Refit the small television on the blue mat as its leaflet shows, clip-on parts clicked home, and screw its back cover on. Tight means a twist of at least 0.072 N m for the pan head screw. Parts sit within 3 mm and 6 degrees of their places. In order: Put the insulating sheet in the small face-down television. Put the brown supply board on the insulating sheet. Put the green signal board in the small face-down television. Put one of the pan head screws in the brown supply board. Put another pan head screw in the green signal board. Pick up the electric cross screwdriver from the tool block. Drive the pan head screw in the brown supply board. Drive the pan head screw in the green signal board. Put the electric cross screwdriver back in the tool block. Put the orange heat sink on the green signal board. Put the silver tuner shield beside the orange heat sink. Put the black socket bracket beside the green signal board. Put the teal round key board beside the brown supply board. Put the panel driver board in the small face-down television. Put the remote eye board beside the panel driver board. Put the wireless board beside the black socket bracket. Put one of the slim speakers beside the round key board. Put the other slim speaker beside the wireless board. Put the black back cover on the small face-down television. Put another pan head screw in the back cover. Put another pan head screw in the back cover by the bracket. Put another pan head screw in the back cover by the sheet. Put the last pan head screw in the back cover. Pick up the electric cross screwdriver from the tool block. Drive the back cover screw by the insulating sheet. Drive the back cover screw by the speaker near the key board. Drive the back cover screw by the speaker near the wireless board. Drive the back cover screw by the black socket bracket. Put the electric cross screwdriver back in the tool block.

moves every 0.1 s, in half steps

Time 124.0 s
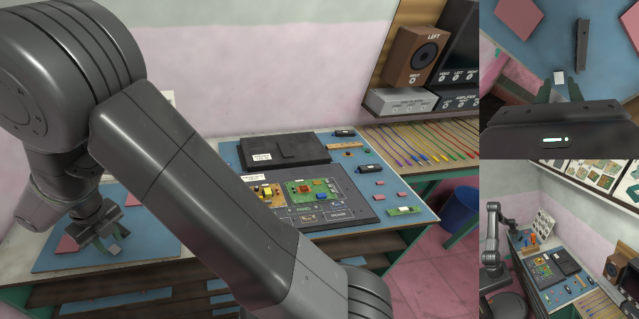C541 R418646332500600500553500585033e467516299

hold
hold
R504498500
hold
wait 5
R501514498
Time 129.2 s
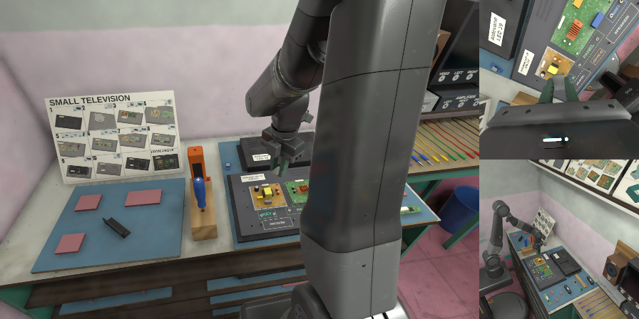C541 R534620377500600500566500424021e531492316

R597542538501542498500
R597542538501542498500
R598542536501542498500
R596542535501540498500
R592540534501538498500
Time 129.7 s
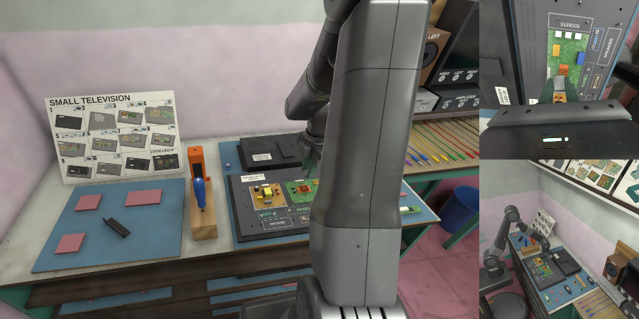C541 R560631388500600499532500405021e542500333

R571538527503530499500
R540536514502518501500
R515530506500508500500
R504520502501502498500
R499510497
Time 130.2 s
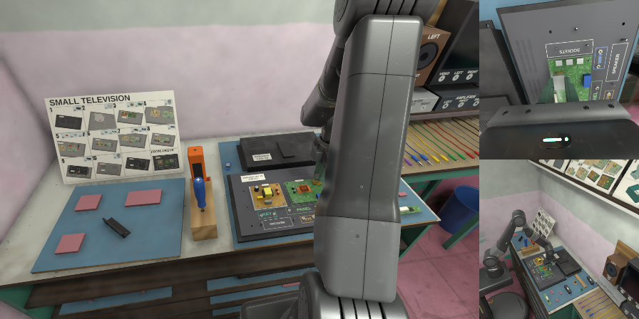C541 R570640392500600500516500401021e548507341

hold
hold
R500498500
hold
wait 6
R497500497
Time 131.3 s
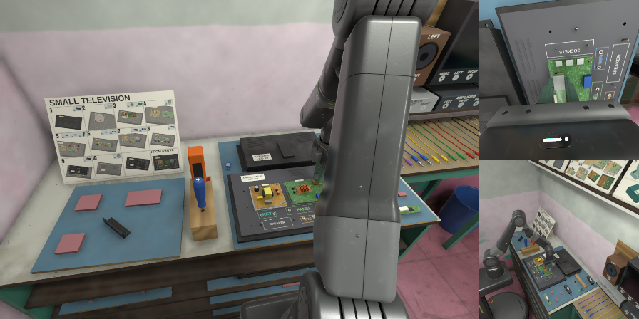C541 R570640392500600500516500401021e548507342

hold
hold
R498498499
hold
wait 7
R497508497
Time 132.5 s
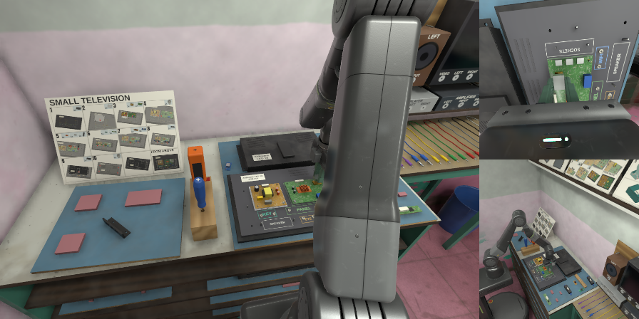C541 R570641392500600500516500401021e548507342

R493518497500498500500
R494520498
R499514497
R499510497
R499508497
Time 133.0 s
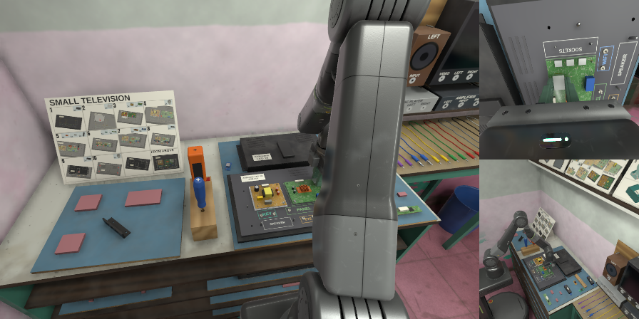C541 R569645392500600500517500401021e548509344

R498508499
hold
hold
hold
R499510497
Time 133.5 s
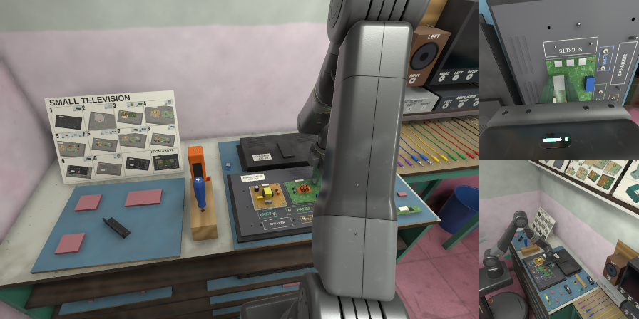C541 R569645392501600500517500401021e547509345

R499514497
R499516497
hold
R499510497
R497500497
